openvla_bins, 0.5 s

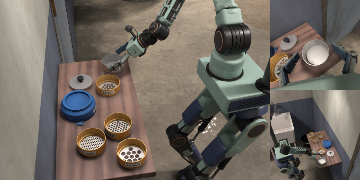R -101 -140 1440, -72 39 57, 22 -65 73, 129. Camera 1748, 0 -75 -67

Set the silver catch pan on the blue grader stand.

124 134 134 128 129 127 154
